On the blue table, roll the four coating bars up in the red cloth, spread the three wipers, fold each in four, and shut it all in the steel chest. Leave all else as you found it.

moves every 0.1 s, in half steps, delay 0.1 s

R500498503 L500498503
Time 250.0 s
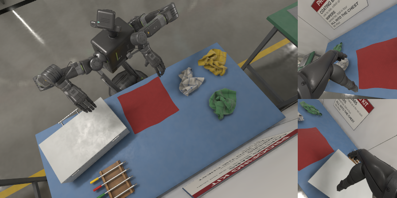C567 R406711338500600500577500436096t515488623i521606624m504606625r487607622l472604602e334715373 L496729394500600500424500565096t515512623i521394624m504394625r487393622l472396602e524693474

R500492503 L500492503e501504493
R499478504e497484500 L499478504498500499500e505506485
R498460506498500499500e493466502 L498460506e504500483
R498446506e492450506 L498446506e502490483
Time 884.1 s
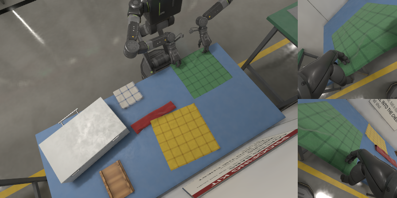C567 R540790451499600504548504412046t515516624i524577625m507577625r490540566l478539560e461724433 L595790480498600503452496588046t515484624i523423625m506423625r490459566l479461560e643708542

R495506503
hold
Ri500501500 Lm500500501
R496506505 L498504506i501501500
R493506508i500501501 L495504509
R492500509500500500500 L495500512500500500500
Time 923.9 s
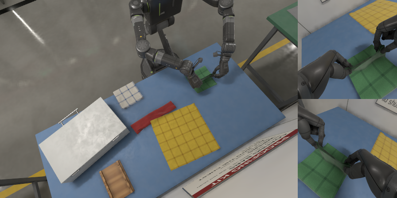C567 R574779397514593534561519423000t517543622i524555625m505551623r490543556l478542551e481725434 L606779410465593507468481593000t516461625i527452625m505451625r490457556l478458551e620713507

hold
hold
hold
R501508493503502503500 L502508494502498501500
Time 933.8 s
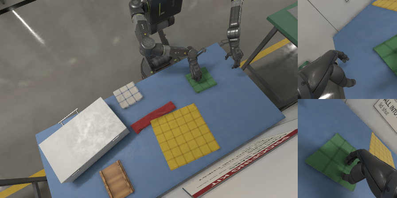C567 R575790416497600506548506412034t515522624i524571625m506571625r490540566l478539560e486721434 L635768429498600502452497588069t515495625i524411626m506411626r490460566l479461560e633696525

R479500500 L497498500
R479500500
R476500500
R464500498
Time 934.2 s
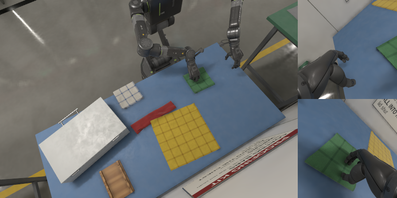C567 R571790415498600506548506412034t515522624i524571625m506571625r490540566l478539560e482721433 L635768429499600502452497588069t515495625i524411626m506411626r490460566l479461560e633696525

R452500498
R446500498502500501500
R446500498
R446500498
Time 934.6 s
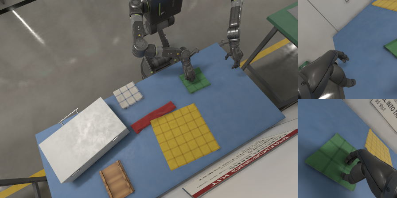C567 R561790415497600506548507412034t515522624i524571625m506571625r490540566l478539560e472721432 L635768429499600502452497588069t515495625i524411626m506411626r490460566l479461560e633696525

R444500497i499500501m501501501e449490498
R444500497
R446500498
R446500498
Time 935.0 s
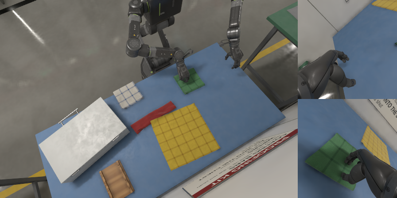C567 R550789414497600506548506412034t515522624i523572626m507572626r490540566l478539560e462720432 L635768429499600502452497588069t515495625i524411626m506411626r490460566l479461560e633696525

R446502498i500500499m499500500
R444502497
R445500500
R445500500
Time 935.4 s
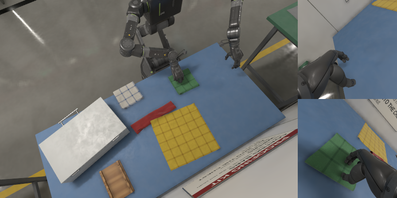C567 R540789413497600506548507412034t515522624i523571625m506572625r490540566l478539560e451719434 L635768429499600502452497588069t515495625i524411626m506411626r490460566l479461560e633696525

R446500498e453494512
R447500497e451494513
R446500498i501500500e453494515
R446500498e452496516
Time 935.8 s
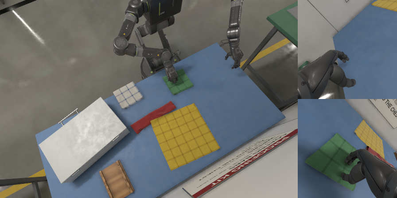C567 R529790413497600506548506412034t515522624i524571625m506571625r490540566l478539560e441718437 L635768429499600502452497588069t515495625i524411626m506411626r490460566l479461560e633696525

R446500498e453496518
R446500498e455496519
R446500498
R448500500
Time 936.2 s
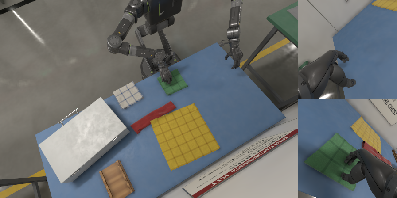C567 R518789412497600506548506412034t515522624i524571625m506571625r490540566l478539560e431718441 L635768429499600502452497588069t515495625i524411626m506411626r490460566l479461560e633696525

R448500500
R446500498
R448500500i499500501
R446500498
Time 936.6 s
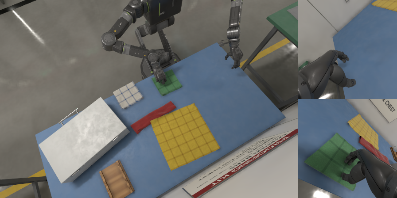C567 R508789411497600506548506412034t515522624i524571625m506571625r490540566l478539560e422717446 L635768429499600502452497588069t515495625i524411626m506411626r490460566l479461560e633696525

R448500500m500500499
R446502498
R446502498
R446500498
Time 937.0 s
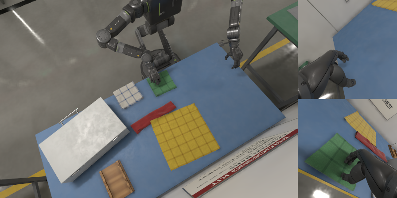C567 R497789411497600506548506412034t515522624i523571626m506571625r490540566l478539560e414717453 L635768429499600502452497588069t515495625i524411626m506411626r490460566l479461560e633696525

R446500498i500500499m500500501
R448502500
R448500500
R448500500
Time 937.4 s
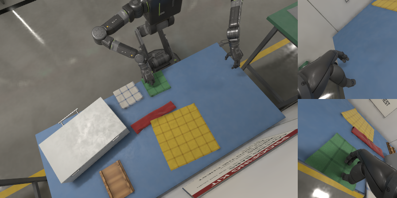C567 R486790410497600506548506412034t515522624i523571625m506571625r490540566l478539560e406717460 L635768429499600502452497588069t515495625i524411626m506411626r490460566l479461560e633696525

R450500499
R463500500
R476500500i501500500
R484500500
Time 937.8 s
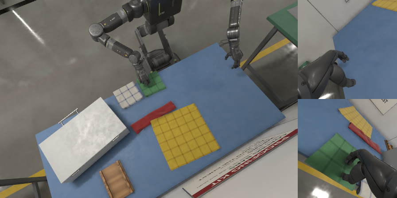C567 R479790410497600506548506412034t515522624i524571625m506571625r490540566l478539560e402717465 L634768429499600502452497588069t515495625i524411626m506411626r490460566l479461560e633696525

R486500501
R492500501
Rm500501500
Ri500501501
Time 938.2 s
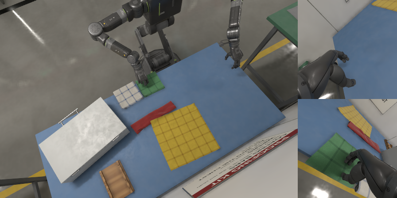C567 R477790410497600506548507412034t515522624i524571625m506571625r490540566l478539560e401717467 L635768429499600502452497588069t515495625i524411626m506411626r490460566l479461560e633696525

Ri499501501
hold
Rm500501501
Rt500498500i500503500m500503500
R499490502t500497500i500505500m500504500
R500478503i500505500m500505500
R507468498i500504500m500502500 L496498499
R514466496t500498500m500501500 L488498495t500503500i500497500m500498500
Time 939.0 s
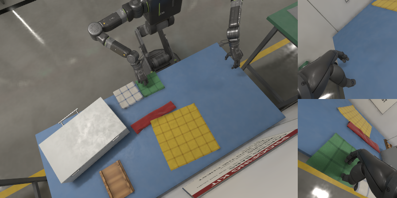C567 R476787410497600506547507412041t515520624i524576626m506576625r490540566l478539560e400716467 L634768429499600502452497588069t515495625i524411626m506411626r490460566l479461560e633696525

R527466487t500492500i500506500m500506500 L474502488500504500500t500507500i500492500m500493500
R539464476t500487500i500511500m500511500 L460504479500508500500t500507500m500493500
R551464465498500499500m500510500e535488453 L448506471500510500500
R558464460 L439506466500510500500
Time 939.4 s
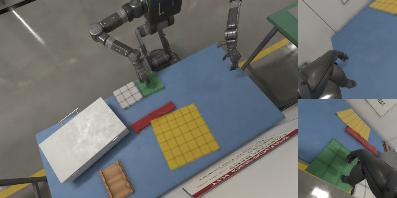C567 R482781406497600506548507412059t515510624i524584626m506584625r490540566l478539560e405715461 L628769425499600503455497589083t515502625i524404626m507405626r490460566l479461560e630697520

R561466457497500500500 L437506466500510500500
R561470460 L438504468500510500500t500503500i500497500m500497500e467504461
R558478460t500494500i500505500m500506500 L447504470500508500500t500507499i500493499m500493500e469502463
R557486462498500499500t500489500i500511500m500511500 L454504474500506500500
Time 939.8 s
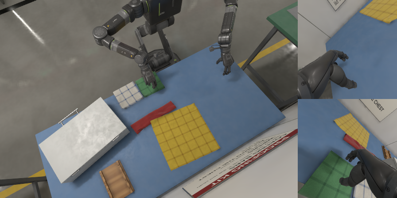C567 R495775397497600505548506412066t515506624i524588626m506587625r490540566l478539560e416713451 L615771418499600503461497592088t515505625i524401626m507402626r490460566l479461560e623698512

R557494462t500485500i500513500m500515500 L460508476500504500500
R555498463i500508500 L466506476500504500500t500501500
R555500463498500499500i500505499 L467504477499506502500
R554502465 L467506477
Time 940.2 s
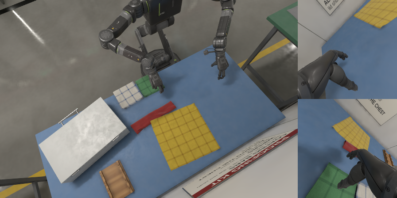C567 R506774388498600505548506412096t515491624i524601626m507603625r490540566l478539560e427713443 L607772412499600504465496593096t515510624i524397625m507397626r490460566l479461560e618701507

R554502465496500499500e556496472 L467506477498504499500
R553500464 L467504477498506499500
R553500464 L466504478
R554502465 L467508480500504500500
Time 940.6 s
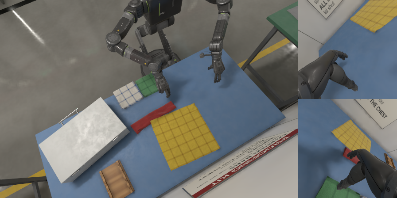C567 R517775380498600504548504412096t515490624i524603625m507603625r490540566l478539560e439712437 L600774407499600503468497595096t515510624i524397625m507397626r490460566l479461560e613703502

R555502463 L467506477500504500500
R553500464 L469506478500506500500e466514476
R537498476 L478502486
L491498495
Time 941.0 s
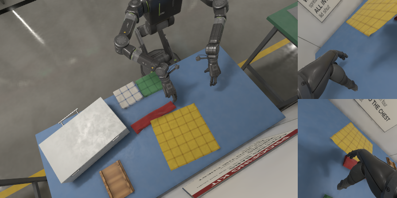C567 R528776372498600504548504412096t515490624i524604625m507603625r490540566l478539560e451714434 L594776402500600504471496596096t515510624i524397625m507397626r490460566l479461560e607706498

hold
R499496504
R500498503
hold
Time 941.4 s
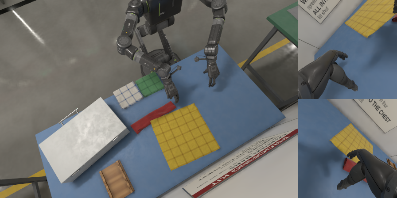C567 R529776372499600503548504412096t515490624i524604625m507603625r490540566l478539560e451714434 L593776401500600503471497596096t515510624i524397625m507397626r490460566l479461560e607706498

hold
R502498501 L505498504
R502498501
R502498501
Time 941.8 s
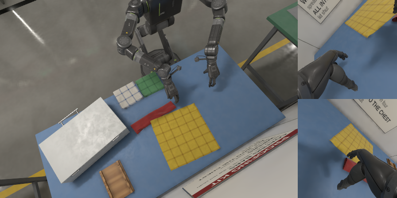C567 R529776372499600503548504412096t515490624i524604625m507603625r490540566l478539560e451714434 L593776401500600503471497596096t515510624i524397625m507397626r490460566l479461560e607706498

hold
hold
hold
B502496500
B508487500
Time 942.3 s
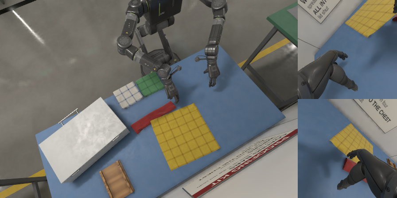C567 R529776371499600503548504412096t515490624i524604625m507603625r490540566l478539560e451714433 L593776401500600503471497596096t515510624i524397625m507397626r490460566l479461560e607706497

L499500502 B515475500
L495502496500500500500 B522464499
B527456499
L494500495 B530450499
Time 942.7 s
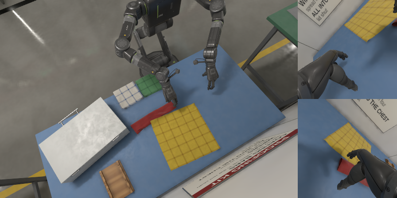C567 R522776360498600503548504412096t515490624i524604625m507603625r490540566l478539560e443714419 L587776390499600503471497596096t515510624i524397625m507397626r490460566l479461560e598706483

B532447499
B532447499
B530450499
B526456499
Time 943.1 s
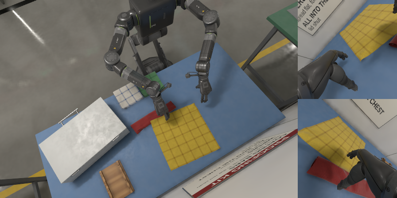C567 R508776336499600504547504412096t515490624i524604625m507603625r490540566l478539560e429714397 L573776366500600503472497596096t515510624i524397625m507397626r490460566l479461560e585706460

B522463499
B516473500
B509485500
hold
